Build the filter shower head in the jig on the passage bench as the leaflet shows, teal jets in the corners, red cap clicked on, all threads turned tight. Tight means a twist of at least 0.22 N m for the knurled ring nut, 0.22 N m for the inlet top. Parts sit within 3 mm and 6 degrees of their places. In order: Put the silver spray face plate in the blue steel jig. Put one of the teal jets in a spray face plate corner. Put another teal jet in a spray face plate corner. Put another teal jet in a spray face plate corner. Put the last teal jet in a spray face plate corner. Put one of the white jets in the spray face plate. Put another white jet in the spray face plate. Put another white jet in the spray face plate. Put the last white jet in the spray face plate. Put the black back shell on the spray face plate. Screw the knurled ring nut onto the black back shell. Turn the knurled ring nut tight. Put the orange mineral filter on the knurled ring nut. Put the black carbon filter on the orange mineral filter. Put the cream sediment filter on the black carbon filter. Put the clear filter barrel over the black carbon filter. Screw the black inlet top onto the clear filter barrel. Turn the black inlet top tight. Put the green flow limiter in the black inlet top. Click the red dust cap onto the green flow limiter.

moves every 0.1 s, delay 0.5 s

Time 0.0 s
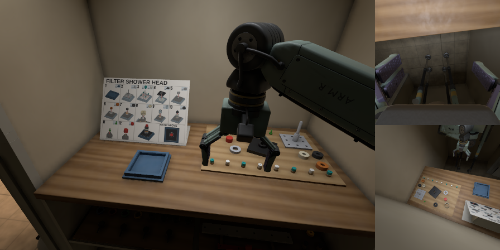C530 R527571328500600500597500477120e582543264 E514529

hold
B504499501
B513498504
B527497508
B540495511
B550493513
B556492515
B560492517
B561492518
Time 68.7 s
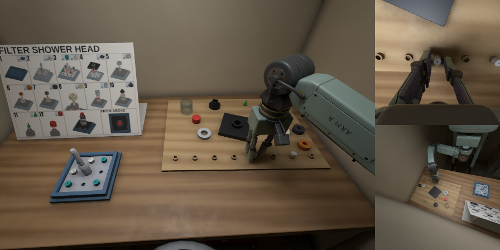C544 R551607333500600500600500506024e589565253 E497543

hold
hold
R500499500
R500491500
R498483500500500500496
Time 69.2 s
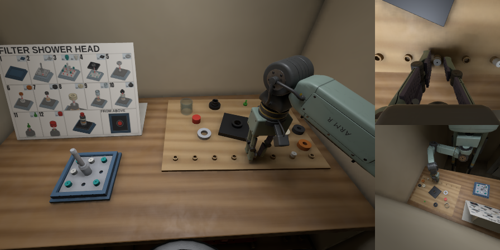C544 R551607333500600500600500506019e589565253 E497543

R490477499500497500500
R479476497500493500500
R462484495499487500500
R448493494499481500500
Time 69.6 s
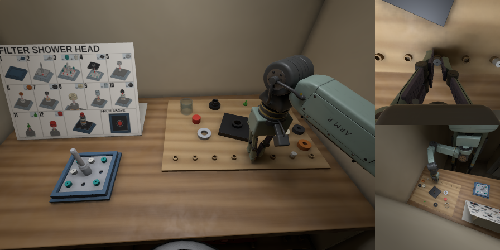C544 R551606333500600500600500506014e589564253 E497543

R441498493500479500500e493492529
R439499492500478501500e491491532
R439500492500478501500e488492537
R441500493499479501500e485492541
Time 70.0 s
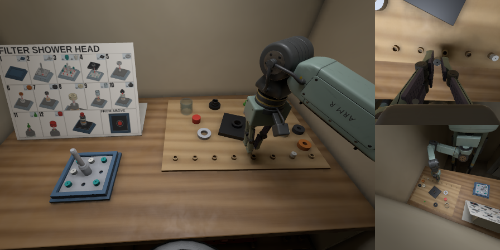C544 R544597332500600501599500513013e588560255 E497543

R440500492499480501500e480491545
R440499492500480501500e477491545
R439499493500479501500e471490547
R440500493500478501500e465491548
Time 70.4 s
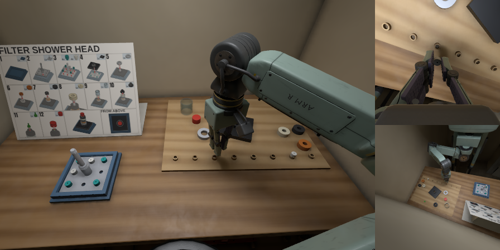C544 R516596328501600501588499547013e583555272 E497543

R440500493500478501500e461491546
R439499492500478501500e456491545
R440499492500479501500e451505549
R441500493500479501500e447511547
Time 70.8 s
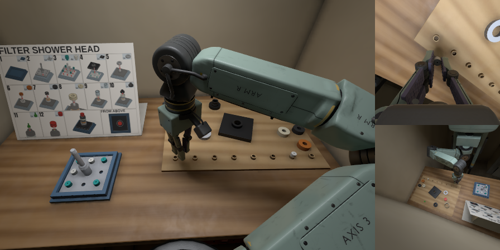C544 R490596324501600500570499571013e572550291 E497543

R440502493500478501500
R445504493500479501500
R461512495500486501500
R478519498500493501500
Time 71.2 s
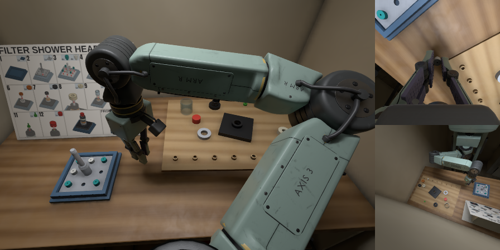C544 R464596320501600500544499590013e552548312 E497543

R490518500
R497512500
hold
R501501501
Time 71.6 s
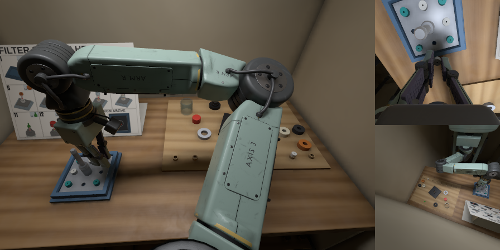C544 R442598317501600500516500599013e530550325 E497543

hold
hold
hold
R500502500
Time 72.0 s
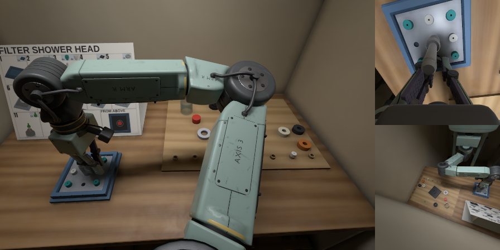C544 R439604317500600500514500599013e528553327 E497543

R500504500
R500505500
R500505500
R500505500
R501504500
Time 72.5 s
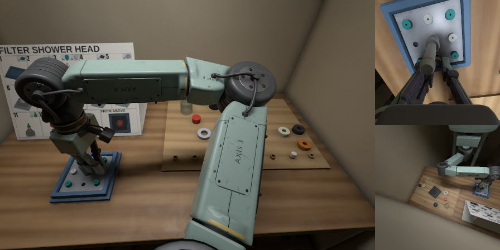C544 R439604317500600500514500599013e528553327 E497543

hold
R500501500
hold
hold
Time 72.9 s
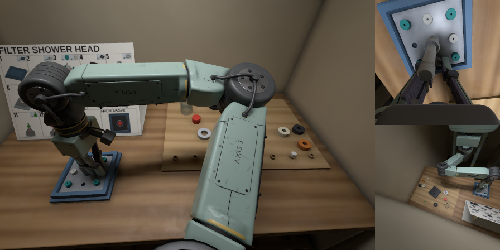C544 R439606317500600500514500599013e529554327 E497543

R500500500500500500511
hold
hold
hold
R500499500
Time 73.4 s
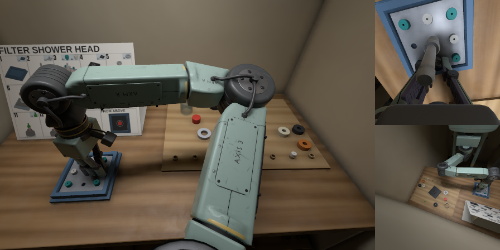C544 R439607317500600500514500599013e529554327 E497543

R500494500
R501488500
R508481501500502500500
R519478502500505500500
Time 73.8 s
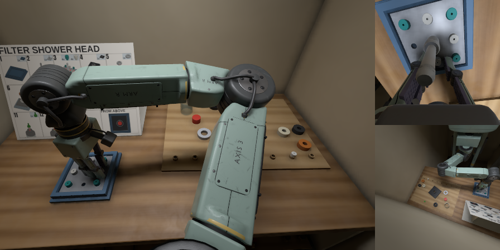C544 R439607317500600500514500599025e529554327 E497543

R537483504500512500500
R552492505500518500500e551497472
R560497506500521500500
R561499506500521499500
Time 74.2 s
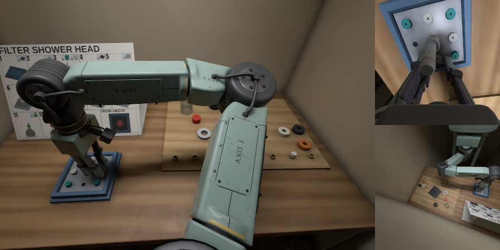C544 R441602317500600500515500599025e530552326 E497543

R562500507499521499500
R561499507499520499500e548510454
R563499507500521499500e543509450
R563499506500520499500e538511449
